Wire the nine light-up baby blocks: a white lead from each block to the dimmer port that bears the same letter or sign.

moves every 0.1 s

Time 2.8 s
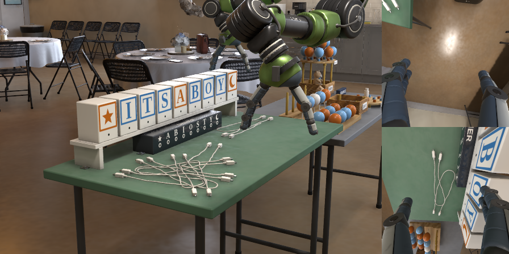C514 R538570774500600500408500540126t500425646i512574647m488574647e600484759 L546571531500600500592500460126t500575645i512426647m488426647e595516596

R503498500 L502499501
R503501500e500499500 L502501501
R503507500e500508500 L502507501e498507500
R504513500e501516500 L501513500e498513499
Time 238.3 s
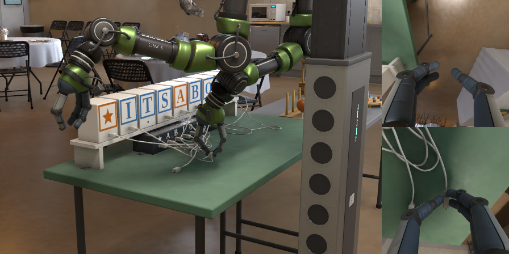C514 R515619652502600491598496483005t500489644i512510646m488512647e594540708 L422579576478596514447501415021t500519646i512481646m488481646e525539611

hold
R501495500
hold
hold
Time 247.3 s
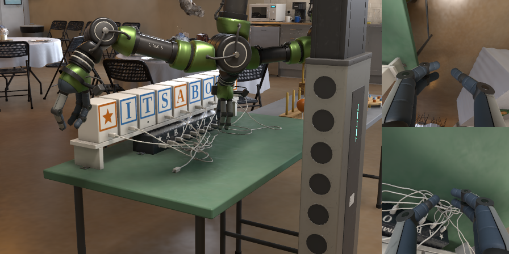C514 R525611699493599490526492404021t500480646i512519647m488518647e616537714 L422579576478597514447500415021t500519646i512481646m488481646e525539611

R470499438501475501500
R468500440500475502500
R466501441500476502500
R464503444500476502500
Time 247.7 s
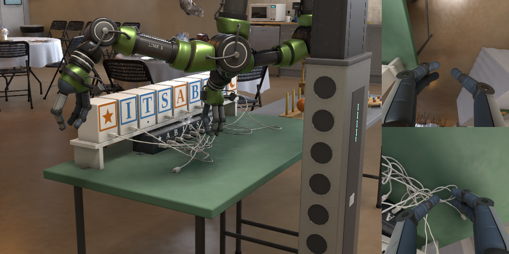C514 R514611678494599489553494415021t500480646i512519647m488518647e603540712 L422579576478597514447501415021t500519646i512481646m488481646e525539611

R462505446500476502500
R460506448500475502500
R458507449500475502500
R457508451500476502500
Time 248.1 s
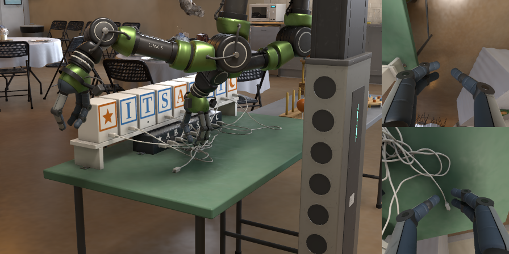C514 R500614659496599488576495435021t500480646i512519647m488518647e588540703 L422579576478597514447501415021t500519646i512481646m488481646e525539611

R459508454499477502500
R465507461499480502500
R473505470499484502500
R484503482
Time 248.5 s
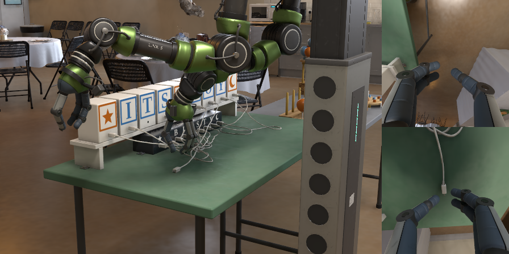C514 R489616645497599487589496454021t500480646i512519647m488518647e575537693 L422579576478596514447501415021t500519646i512481646m488481646e525539611

R493501492500496501500
hold
hold
hold
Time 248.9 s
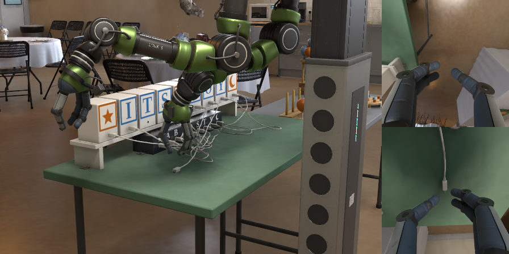C514 R488616644497599487590497456021t500480646i512519647m488518647e572536692 L422579576478596514447501415021t500519646i512481646m488481646e525539611

R504511503501502499500
R506522506502505499500
R506530506503506498500
R505530505503505499500t500505500i500495500m500494500
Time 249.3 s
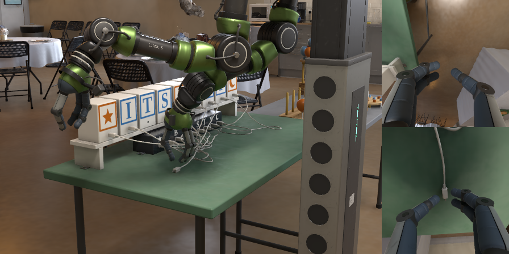C514 R489624646498599490587496451021t500480646i512519647m488518647e571536690 L422579576478596514447501415021t500519646i512481646m488481646e525539611

R503525502502503499500t500506500
R502519502t500506500i500494500m500493500
R501511501t500506500i500494500m500493500
Rt500504500i500494500m500498500
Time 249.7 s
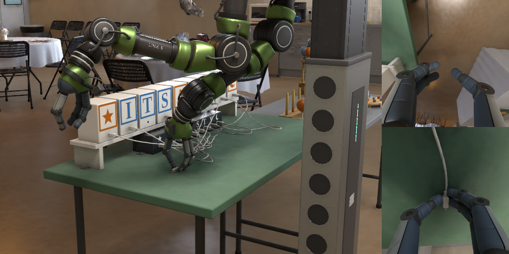C514 R489630646499600491586497450008t500487646i512512647m488513648e567534687 L422579576478596514447501415021t500519646i512481646m488481646e525539611

Rt500500499i500494500m500499499
Rt500502499i500498499m500495498
Rt500509496i500494497m500490496
Rt500515494i500490495m500486495
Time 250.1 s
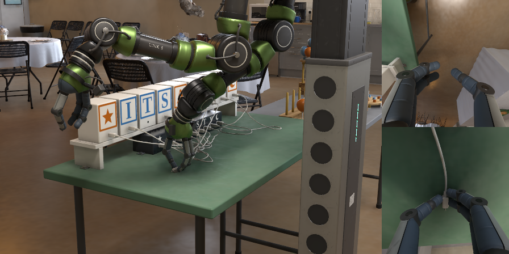C514 R489630646499600491586497450007t500487645i512510646m488512647e567534687 L422579576478596515447501415021t500519646i512481646m488481646e525539611

Rt500518492i500487495m500484494
R502499500i500488495
R502489500
R502477500
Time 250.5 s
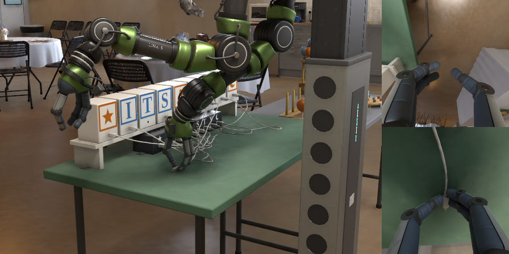C514 R489629646499600491586497450005t500488645i512510646m488512648e567534688 L422579576478596514447501415021t500519646i512481646m488481646e525540611

R501464500m500484493
R502460501
R502469501
hold
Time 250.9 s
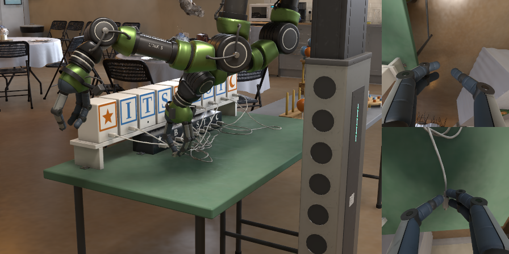C514 R489617646499600491586497450005t500488645i512510646m488512648e572536691 L422579576478596514447501415021t500519646i512481646m488481646e525539611

hold
hold
hold
R502492511500512500500
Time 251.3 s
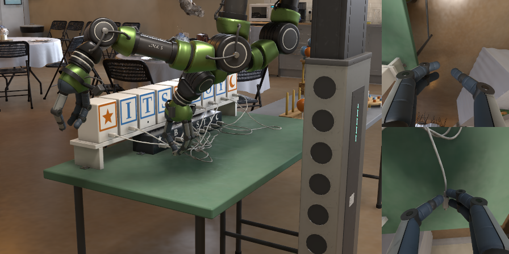C514 R489616646499600491586497449005t500488645i512510646m488512648e572536691 L422579576478596515447501415021t500519646i512481646m488481646e525539611

R503484523500525500500
R503475536501539500500
R503472544501546500500
R500472549502551500500
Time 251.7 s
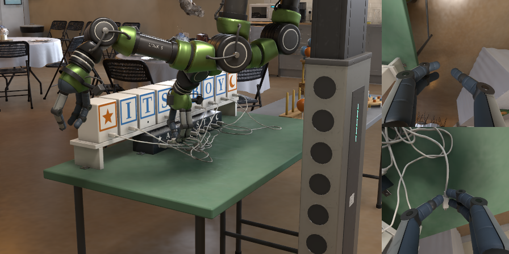C514 R489608659495600493555497416005t500488645i512510646m488512648e573537694 L422579576478596514447501415021t500519646i512481646m488481646e525539611

R496476552502553499500
R491482552502553499500
R487488551502553499500
R482494552502551498500
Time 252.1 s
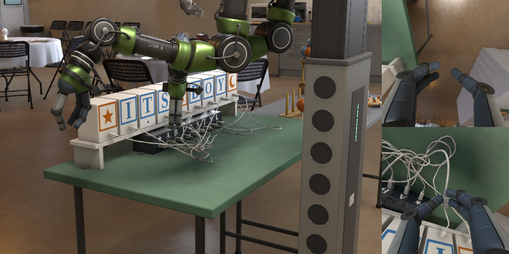C514 R485603677493600498494498400005t500488645i512510646m488512648e568535695 L422579576478596515447501415021t500519646i512481646m488481646e525539611

R478498553502547498500
R474503549501536498500
R473506543501523499500
R475508532501511500500
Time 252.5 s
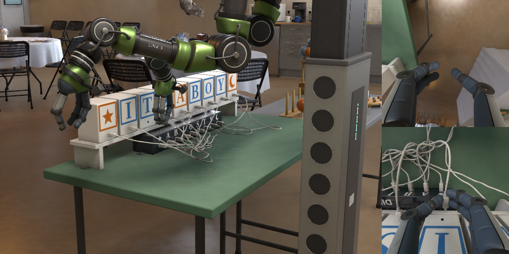C514 R475604693495600502455500411005t500488645i512510646m488512648e553530696 L422579576478596514447501415021t500519646i512481646m488481646e525539611

R481507522
R489504511
R496501505500500500500
hold
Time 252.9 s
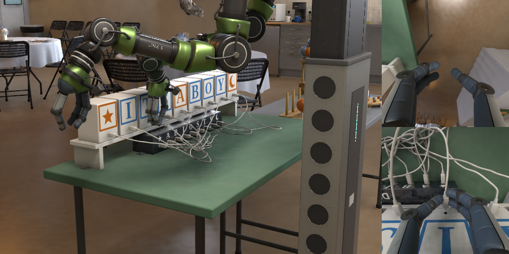C514 R471606697495600502453500412005t500488645i512510646m488512648e547527697 L422579576478596515447501415021t500519646i512481646m488481646e525539611

hold
hold
R501500501
R499500502
R497499503
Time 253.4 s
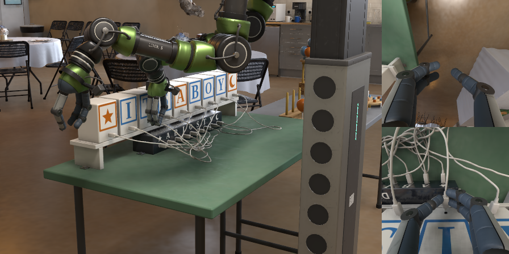C514 R470606697495600502453500412005t500488645i512510646m488512648e546527697 L422579576478596514447501415021t500519646i512481646m488481646e525539611

R496499503
R496499504
R495499504
R496499505
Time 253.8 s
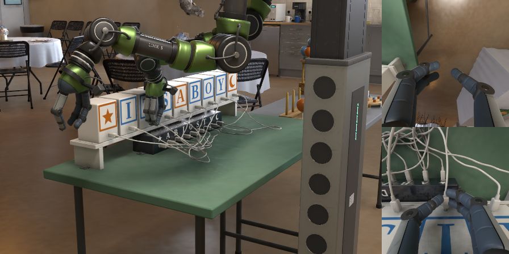C514 R469606698496600502453500412005t500489645i512509646m488512648e544525697 L422579576478596515447501415021t500519646i512481646m488481646e525539611

R495498505
R494498506
R493499506
R491499507
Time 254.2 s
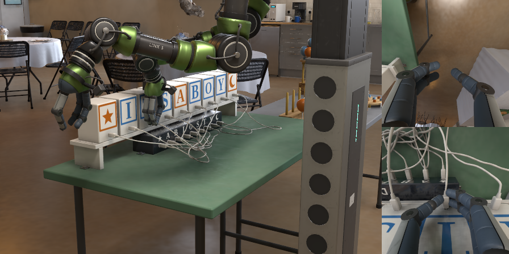C514 R468606699497600502453500412005t500489645i512509646m488512648e542524698 L423579576478596515447501415021t500519646i512481646m488481646e525539611

R490498507
R490498507
R490498507
R500500501500500500500
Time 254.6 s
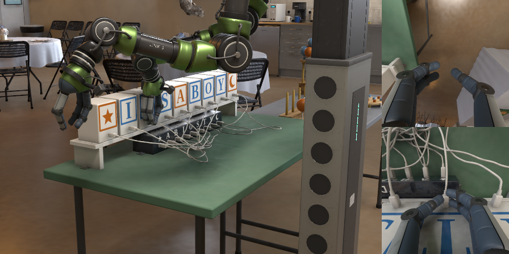C514 R467606700497600502453500412005t500489645i512509646m488512648e540523698 L423579576478596515447501415021t500519646i512481646m488481646e525539611

R501500500500500501500
hold
hold
hold
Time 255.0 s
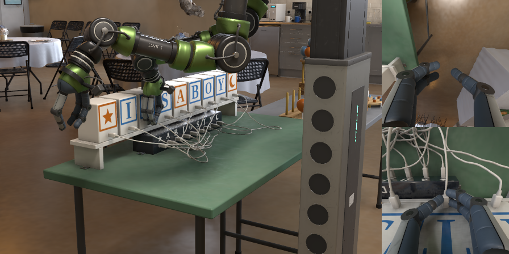C514 R467606699497600501453500412005t500489645i512509646m488512648e542523698 L422579577478597514447501415021t500519646i512481646m488481646e525539611

hold
R501499500501501502500
hold
hold
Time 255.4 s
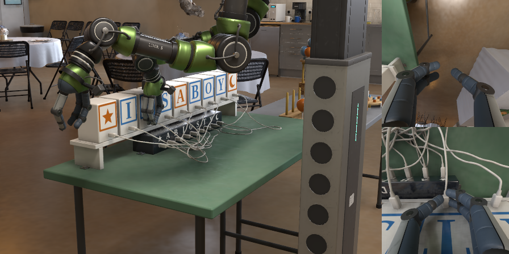C514 R467606699496600502453500412005t500489645i512509646m488512648e542524698 L422579576478596515447501415021t500519646i512481646m488481646e525539611

R501499500
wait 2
Rt500514494i500490496m500485494
Rt500505497i500498498m500494496
Rt500495500i500506500m500503498
Rt500492501i500509501m500506499
